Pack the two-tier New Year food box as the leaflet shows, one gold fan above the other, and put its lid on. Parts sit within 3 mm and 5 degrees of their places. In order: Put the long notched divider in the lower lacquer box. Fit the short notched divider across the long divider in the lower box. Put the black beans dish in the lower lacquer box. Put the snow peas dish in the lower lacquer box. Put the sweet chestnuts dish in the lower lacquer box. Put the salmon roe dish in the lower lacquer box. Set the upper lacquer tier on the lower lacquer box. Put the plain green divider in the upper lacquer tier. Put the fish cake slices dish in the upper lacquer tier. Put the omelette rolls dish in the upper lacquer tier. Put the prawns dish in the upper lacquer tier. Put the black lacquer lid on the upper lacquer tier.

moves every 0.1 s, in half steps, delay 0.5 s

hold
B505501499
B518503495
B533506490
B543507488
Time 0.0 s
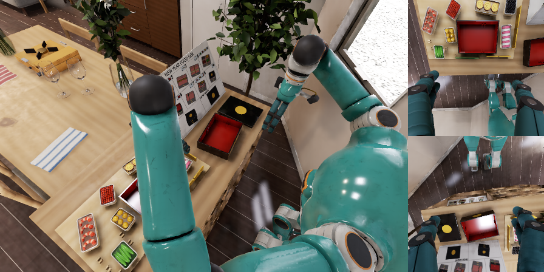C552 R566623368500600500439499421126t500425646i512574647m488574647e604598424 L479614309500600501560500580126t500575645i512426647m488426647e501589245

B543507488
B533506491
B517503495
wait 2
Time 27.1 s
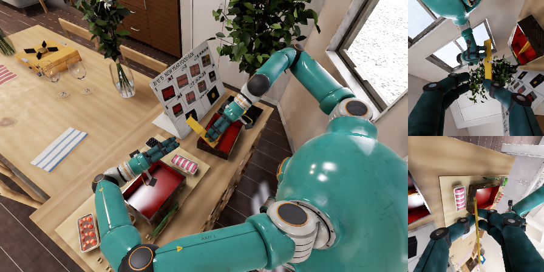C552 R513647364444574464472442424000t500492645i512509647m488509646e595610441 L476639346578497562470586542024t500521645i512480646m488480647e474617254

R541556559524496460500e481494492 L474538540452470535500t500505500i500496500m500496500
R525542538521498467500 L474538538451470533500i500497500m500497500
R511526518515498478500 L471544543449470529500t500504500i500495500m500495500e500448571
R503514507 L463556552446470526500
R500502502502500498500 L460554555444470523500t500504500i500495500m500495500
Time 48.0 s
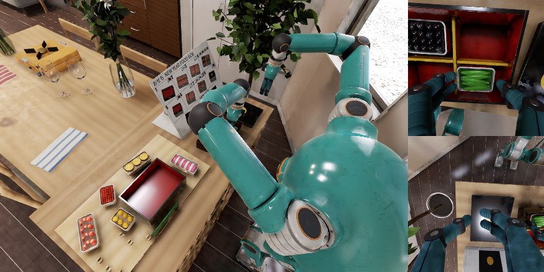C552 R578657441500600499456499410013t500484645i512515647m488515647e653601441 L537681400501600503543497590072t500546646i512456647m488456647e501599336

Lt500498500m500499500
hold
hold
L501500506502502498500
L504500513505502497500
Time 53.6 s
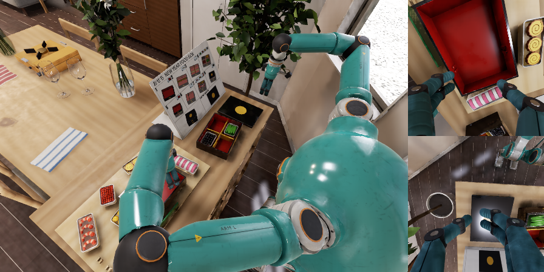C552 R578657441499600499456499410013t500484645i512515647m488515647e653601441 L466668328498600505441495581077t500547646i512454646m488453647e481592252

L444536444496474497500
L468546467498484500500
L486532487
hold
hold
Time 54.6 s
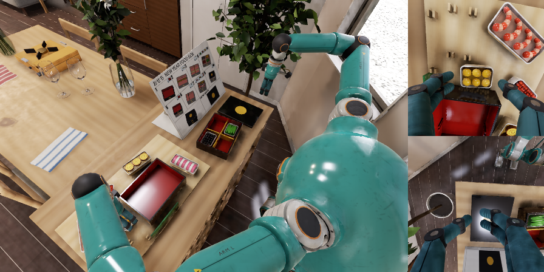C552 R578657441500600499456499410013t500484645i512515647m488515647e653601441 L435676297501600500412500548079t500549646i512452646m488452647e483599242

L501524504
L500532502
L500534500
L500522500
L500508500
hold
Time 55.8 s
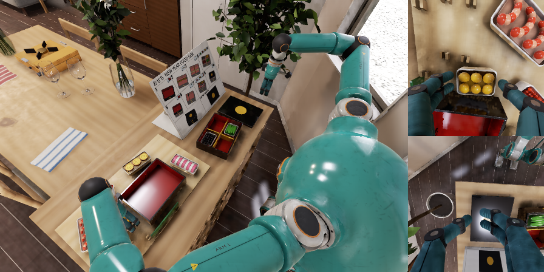C552 R578657441500600499456499410013t500484645i512515647m488515647e653601441 L435683298500600500412500548079t500549646i512452646m488452647e482600244

Lt500490499i500504500m500505500
Lt500488499i500506500m500507500
Li500507500
Lt500490499i500508499m500509499
hold
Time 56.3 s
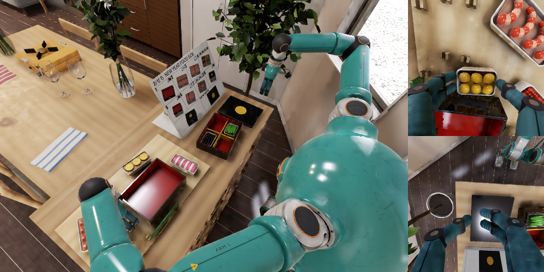C552 R578657441500600499456499410013t500484645i512515647m488515647e653601441 L435683298500600500412500548072t500547646i512458647m488458647e482600244

hold
L500488500
L500472500e505490497
L500448500e507486493
L503424505e510482492
L516408522500504500500
L532406541500510500500
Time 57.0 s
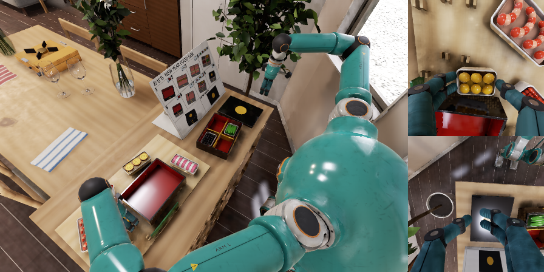C552 R578657441500600499456499410013t500484645i512515647m488515647e653601441 L435682298500600500412500548067t500543645i512459646m488459647e482600243

L549432561498524500500
L560464577498536500500
L571490592500542500500e489478547
L578504599500542500500e488476559
L581510602500540500500e486480571
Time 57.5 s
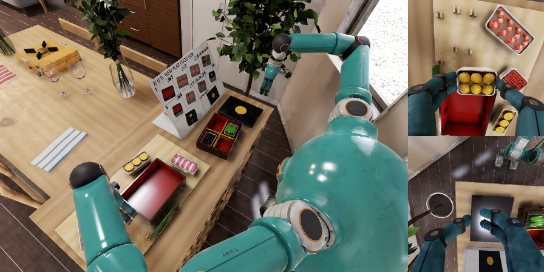C552 R578657441500600499456499410013t500484645i512515647m488515647e653601441 L439662302500600501414500551067t500543645i512459646m488459647e484595242

L583510605500540500500e486484579
L583510605500542498500e490484588
L581512602500542498500e495486593
L579512602502542500500e501490598
L581510602502542500500e506494601
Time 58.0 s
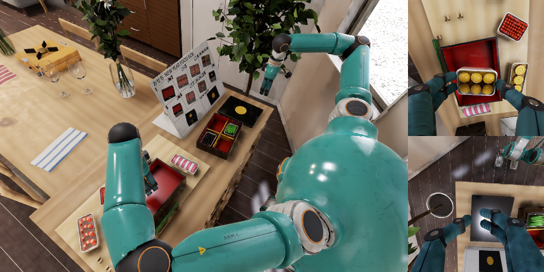C552 R578657441500600499456499410013t500484645i512515647m488515647e653601441 L458658327499600500438500579067t500543645i512459646m488459647e481590257

L581512604500540498500e512500604
L581512604500540498500e519504608
L581512604502542500500e529506610
L579512602502542500500
L581510602500540500500
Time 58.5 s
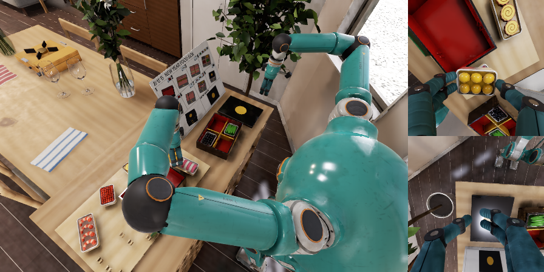C552 R578657441500600499456499410013t500484645i512515647m488515647e653601441 L478661354499600500470500595067t500543645i512459646m488459647e479586277

L581510602500536500500
L579514602502534500500
L576518599502534500500
L558520575502530500500
L536520544502524500500
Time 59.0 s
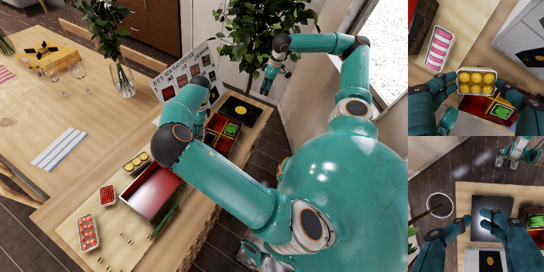C552 R578657441500600499456499410013t500484645i512515647m488515647e653601441 L503665385500600499513501599067t500543645i512459646m488459647e488589314

L513512519502514500500
L501504504
hold
L500500500
hold
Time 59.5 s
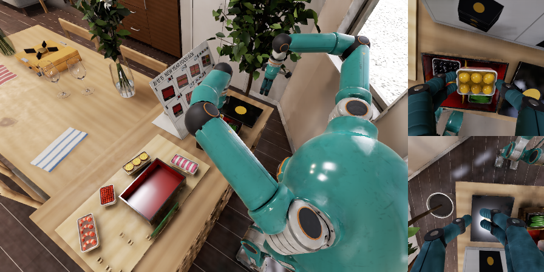C552 R578657442500600499456499410013t500484645i512515647m488515647e653601441 L520670408499600499541501591067t500543645i512459646m488459647e502598336

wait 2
L498514500499502496500
L498530500e497516504
L500534500498502498500e501516506
L502528500e501512504
L500528500
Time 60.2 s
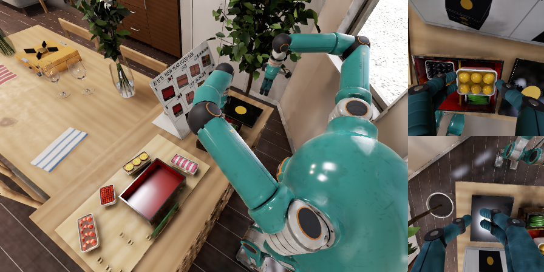C552 R578657441500600499456499410013t500484645i512515647m488515647e653601441 L521671408499600500543501590067t500543645i512459646m488459647e503599337

L500526500t500493500i500505500m500506500
L500518500t500497500i500502500m500502500
Lt500501500i500499500m500499500
Lt500502500i500498500m500498500
L500500500t500503500i500498500m500498500
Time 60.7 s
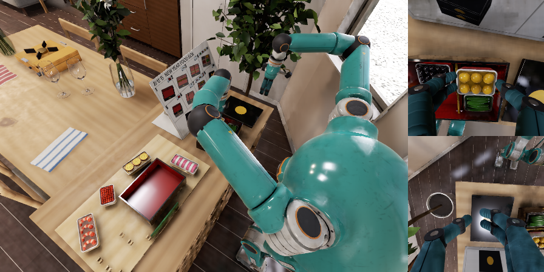C552 R578657441499600499455499410013t500484645i512515647m488515647e653601441 L521679408501600499544501590067t500543645i512459646m488459647e502603338

hold
L500498500502500498500i500498500
L498490500514500493500t500503500i500499500m500499500
L498482498523500488500
L498486498516500491500t500504500
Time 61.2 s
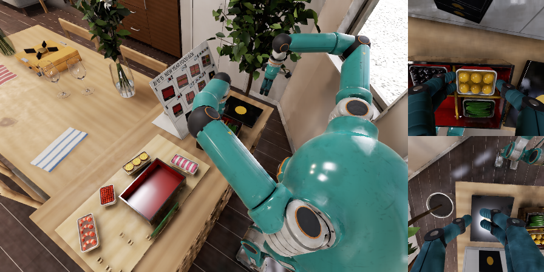C552 R578657441500600499456499410013t500484645i512515647m488515647e653601441 L521681408501600499544501590070t500544646i512457646m488457647e502604338

Lt500501500m500499500
L502500500t500499500
hold
hold
hold
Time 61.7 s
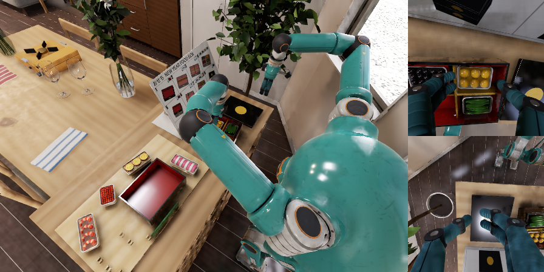C552 R578657441499600499456499410013t500484645i512515647m488515647e653601441 L520678408507599510544488589074t500547646i512455646m488456647e496602332

hold
L505500505504498499500
L511500508508498500500
L509500508510498500500
L505502507509500498500
L507502507505500497500
